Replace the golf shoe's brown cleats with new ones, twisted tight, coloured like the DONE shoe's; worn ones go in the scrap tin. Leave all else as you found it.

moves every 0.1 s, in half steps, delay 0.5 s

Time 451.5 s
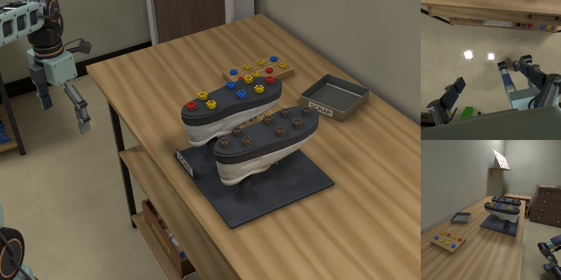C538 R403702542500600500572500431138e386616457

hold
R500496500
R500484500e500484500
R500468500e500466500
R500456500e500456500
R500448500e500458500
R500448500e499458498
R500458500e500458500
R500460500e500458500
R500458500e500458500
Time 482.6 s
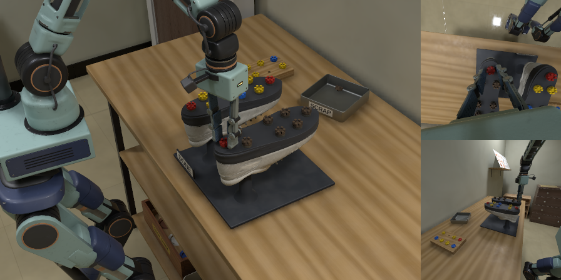C538 R495702519500600499424500566031e435602576

R522478533500510500500
R535494548500514500500
R534502545500514500500
R522502528502508501500
R510500511
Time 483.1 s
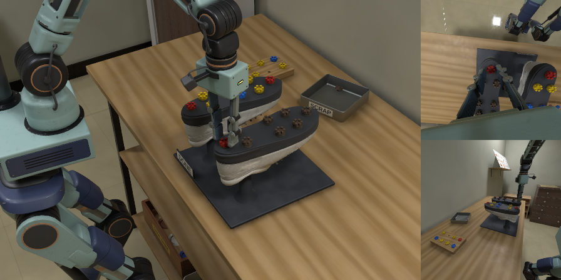C538 R496700519500600499425500567031e435602576

R503500504
hold
hold
hold
R498512499500502500500
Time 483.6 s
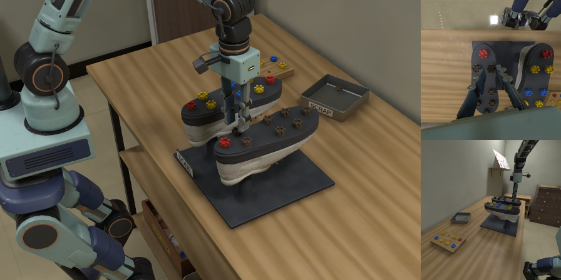C538 R503698528500600500432500573031e436604580

R496522498
R498522499
R500516500
hold
hold
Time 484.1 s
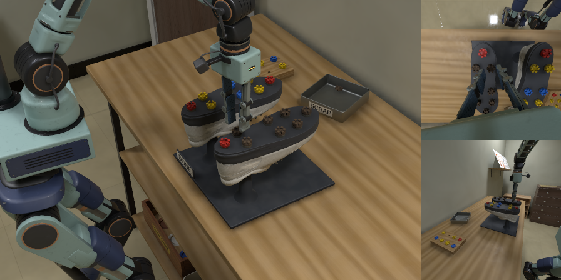C538 R503698529500600500432500573031e436604580

hold
R500500500498502499469
hold
R500500500500500500500
hold
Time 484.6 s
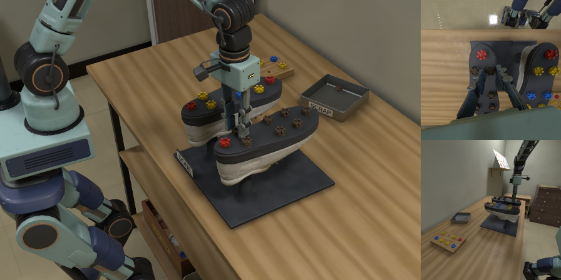C538 R502702528500600500433500574031e438605581

hold
hold
hold
hold
hold
hold
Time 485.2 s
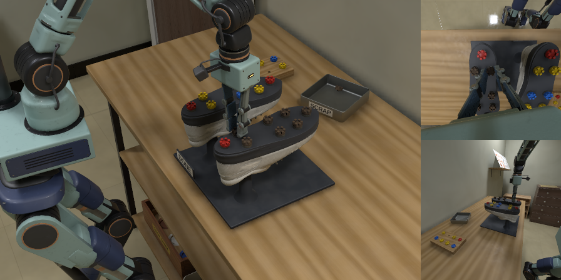C538 R503703528500600500433500574022e437605581

R498500499
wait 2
R498500499500474500500
R500500500500446500500
R500500500500424500500
R500498500500408500500e489488477
R498498499501400498500
R498498499501400498500
R498498499500400500500
R498498499500400500500
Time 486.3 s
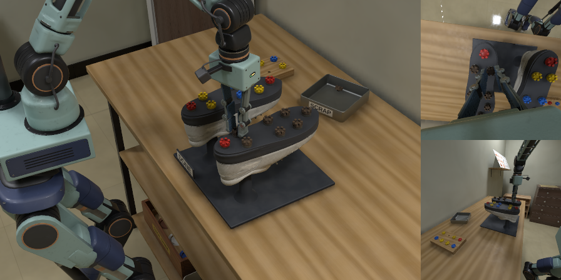C538 R503703528500600500420500560021e436603579

R498498499500400500500
R498498499500400500500
R498498499500400500500
R498498499500400500500
R498496499500400500500
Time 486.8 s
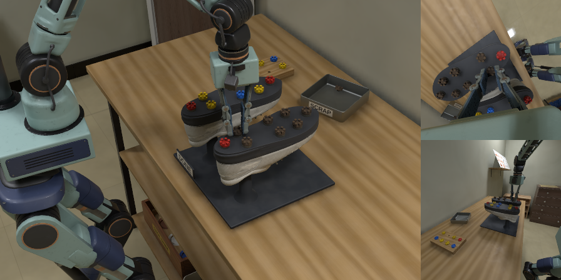C538 R503702528500600500403500474021e433600572

R498496499500400500500
R498496499500400500500
R498496499500400500500
R498496499500400500500
R498496499500402500500
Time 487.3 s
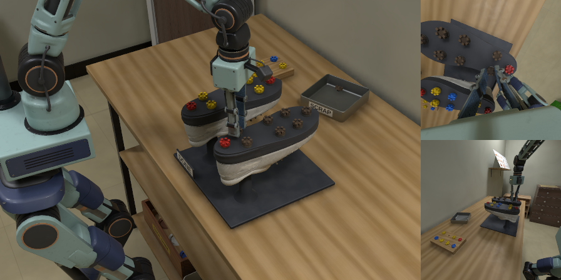C538 R503702528500600500463500407021e430598566

R499496497500420500500
R499496497500444500500
R498494499500470500500
R499490502
hold
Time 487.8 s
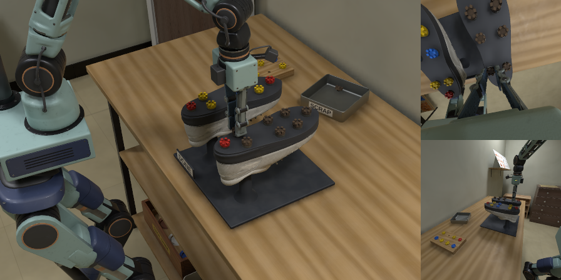C538 R503702528500600500554500416021e428597561

R502498501
hold
R500500500
R500498500
R503484504
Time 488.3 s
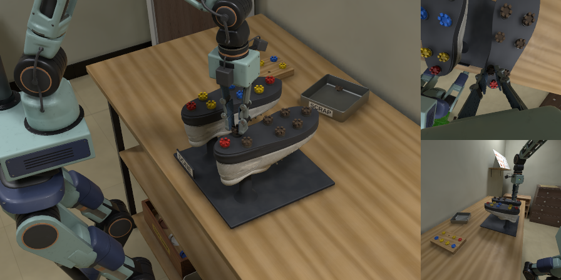C538 R502700528500600500585500447021e427596559

R512470512503500499500
R535464539509502495500e506502512
R556470564512504494500
R569480579512504493500
R572488583512504493500
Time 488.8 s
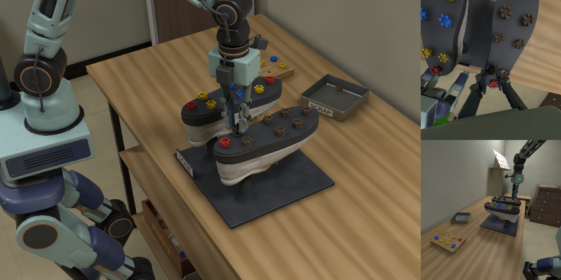C538 R503700528500600500585500447021e427596559

R572492583513504491500
R572496583513504491500
R574498582514504489500
R574502582512504488500
R573510583511504490500
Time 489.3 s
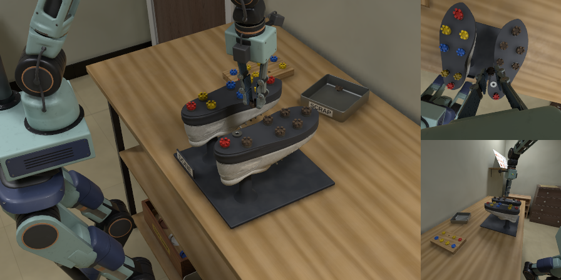C538 R515692543505600508583501445021e430598562

R572516583513504491500
R572526581514504489500
R570532577512504488500
R568540576512504488500
R566546576512504488500
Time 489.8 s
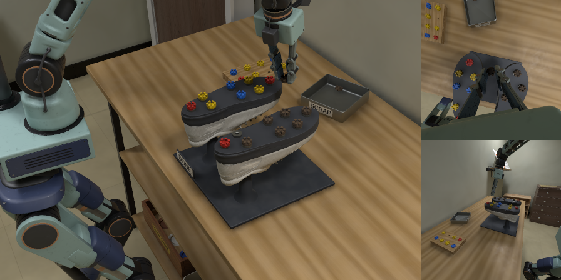C538 R535692565513597519582500442021e440604565

R564554570511504490500
R562558569511504490500
R561562568512504488500
R561564568512504488500
R561562567512504488500
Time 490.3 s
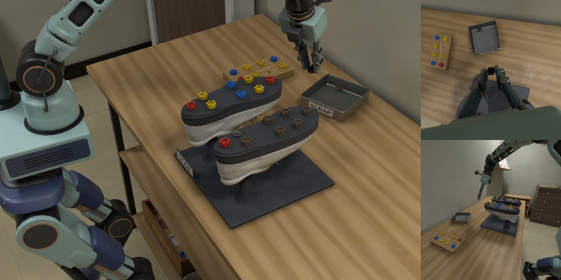C538 R554700587522593529580500439021e452614569

R561562567512504488500
R560564566512504488500
R558566565512506488500
R551566555510506489500
R541560544509504491500
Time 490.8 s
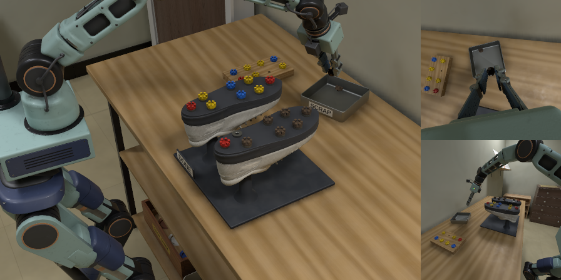C538 R571716606531587538578500437021e464629573

R526544525508502493500
R512532508
R503516499
hold
hold
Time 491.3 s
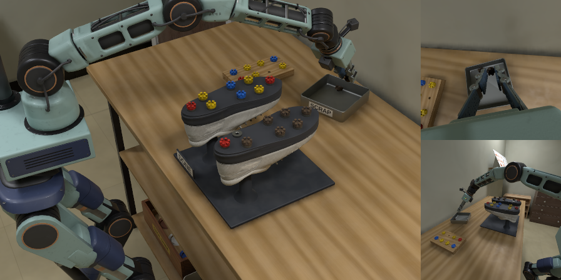C538 R585734623539580545575500434021e473651578

R500512500
R500526500
R500540500
R500544500
R500538500
R502526501501500498510
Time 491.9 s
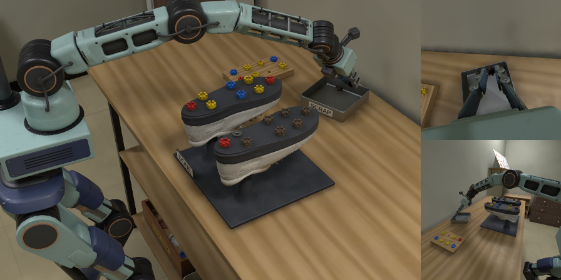C538 R588739625542578547575500433021e475659578

R501510498501500498509
hold
R500498500
hold
hold
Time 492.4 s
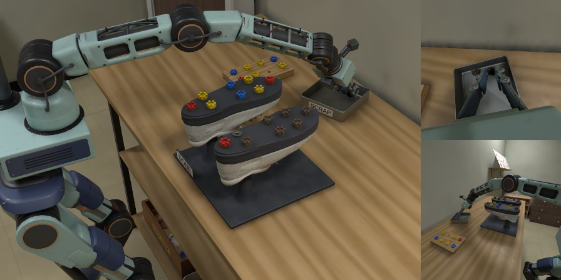C538 R588749625541578547575500434021e477666578

hold
hold
R500484500e498490510
R496468505499500502500e492474512
R476450522496502505500
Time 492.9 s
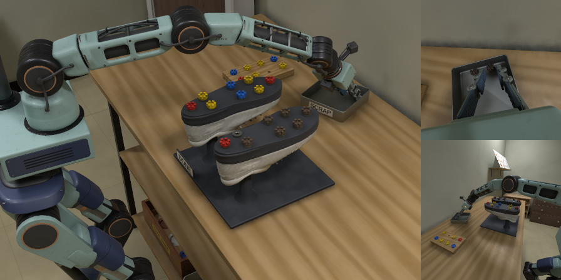C538 R588750625542577547575500434031e477666578

R457446539489504508500
R438456557485504513500
R429476566483504516500
R425488570483504516500
R422494571483504516500
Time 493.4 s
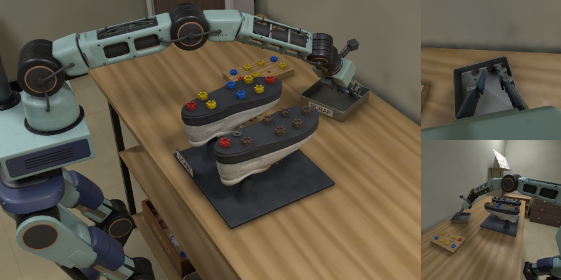C538 R587747626542578547575500434031e476663579

R425498570483504516500
R424498572482504518500
R424498572482504518500
R425500569483504516500
R436506560484504515500
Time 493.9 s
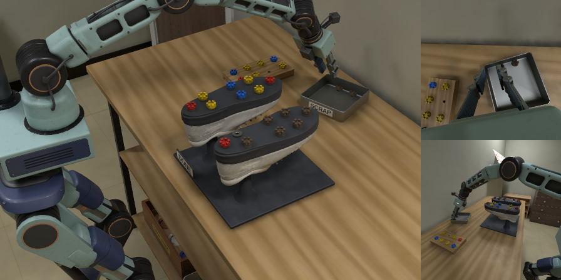C538 R571737641534587536572500431031e467647594

R447510550487504514500
R468520531493502510500
R485522513495500506500
R496514503498500504500
hold
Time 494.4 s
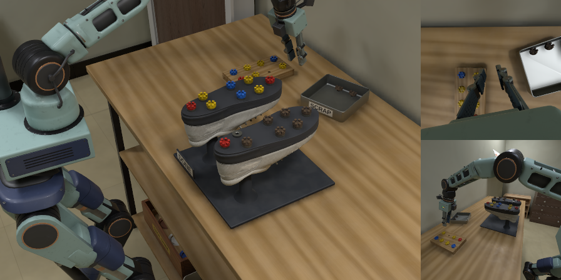C538 R551736660521596520569500428031e458647611

hold
hold
hold
hold
hold
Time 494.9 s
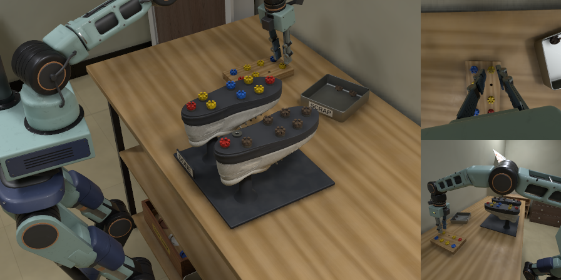C538 R543740667514598512568500426031e457656616

hold
hold
R503500499
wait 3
R500508500
R500516500
R500522500
